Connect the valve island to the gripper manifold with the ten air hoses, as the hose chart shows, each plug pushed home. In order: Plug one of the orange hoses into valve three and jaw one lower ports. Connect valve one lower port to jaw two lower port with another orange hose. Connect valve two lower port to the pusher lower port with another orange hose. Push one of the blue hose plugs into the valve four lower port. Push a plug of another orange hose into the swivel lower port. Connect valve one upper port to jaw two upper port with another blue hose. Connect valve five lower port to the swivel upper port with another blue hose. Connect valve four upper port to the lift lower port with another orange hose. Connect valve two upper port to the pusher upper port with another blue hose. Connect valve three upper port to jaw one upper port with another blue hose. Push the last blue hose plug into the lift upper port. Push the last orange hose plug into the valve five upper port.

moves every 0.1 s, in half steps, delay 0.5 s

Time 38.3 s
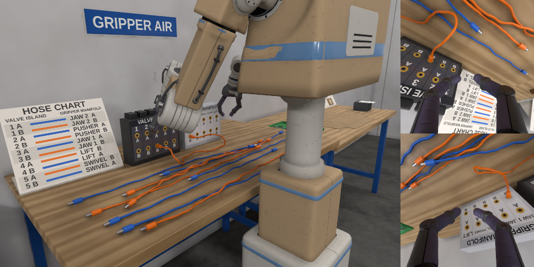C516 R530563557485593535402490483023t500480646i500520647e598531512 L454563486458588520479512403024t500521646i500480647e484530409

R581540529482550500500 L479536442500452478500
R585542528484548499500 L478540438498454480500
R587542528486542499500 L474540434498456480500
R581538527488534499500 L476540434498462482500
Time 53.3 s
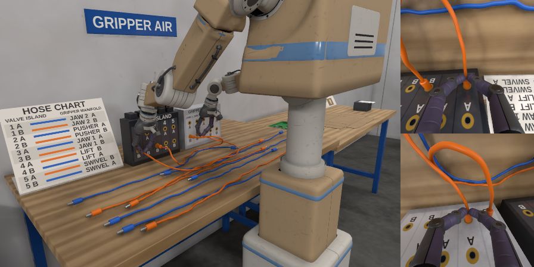C516 R499586561473594520420490441001t500492646i500510646e573512520 L439586505475593529425500434001t500507648i500490648e480519428

Rt500512494i500484492 Lt500488495i500516494
Rt500514493i500481491 Lt500487494i500517493
R506496495t500511494i500485492 L504496496t500490495i500514494
R504494498t500501498i500496497 L502494498t500500497i500504497
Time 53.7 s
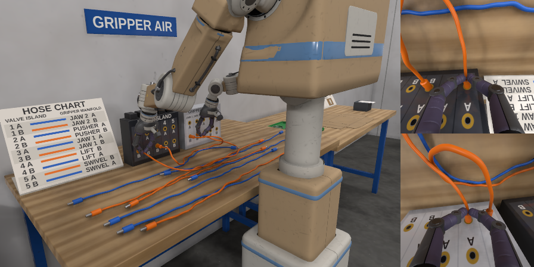C516 R500586561473594521420490441001t500492646i500510646e576515519 L440586505475592529425500434001t500507648i500490648e481521426

R506482495t500490500i500507500 L506482495t500510498i500493498
R509468489t500488500i500510501 L511466489t500513499i500490499
R526464478498508500500t500488500i500512501 L519462468500494498500t500512500i500489500
R543470466496518500500t500494500i500507501 L525472445500482496500t500506500
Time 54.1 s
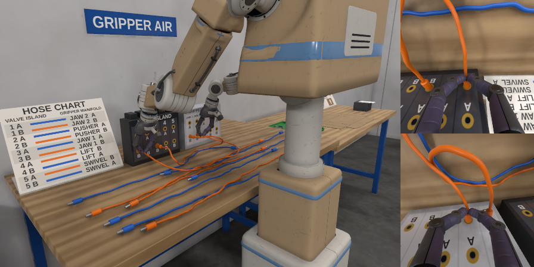C516 R500586561473594521420490441001t500492646i500509646e576516519 L440586505475592529425500434001t500507648i500490648e481522425

R559480464494530499500t500498500 L513484424499468492500i500497500
R572490469490542497500 L492496408497456490500
R572498477490546497500 L477506406497452488500
R571504483490548497500 L474510410499448486500
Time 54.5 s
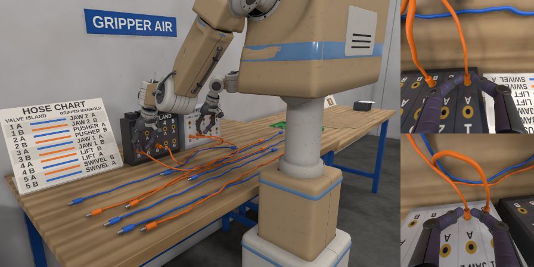C516 R501582559473594521419490442016t500483646i500515646e577517519 L441581503475592529425501433016t500517646i500484646e481522424

R567506488488550495500 L476510416499446486500
R563508488488550495500 L479510422497446488500
R561508488490550497500 L477510424497446488500
R559508489490548497500 L479510428497448488500
